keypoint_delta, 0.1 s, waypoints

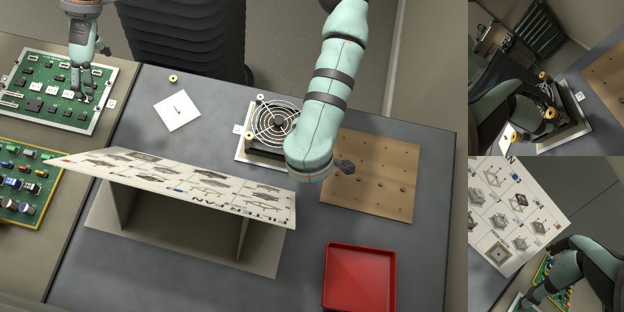R -252 689 458, 0 100 0, -25 0 -97, 81, tips 13 -10 103, 18 89 104, 3 90 105. L 131 833 379, -1 100 0, -2 0 -100, 22, tips 12 -22 105, 20 -57 105, 6 -56 105. Base. Camera 933, 0 92 39, 100 0 0

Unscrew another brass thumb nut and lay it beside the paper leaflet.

R500500500500500501500500500 L498500500483499517524500479t500494500i500505500m500505500 B501499500
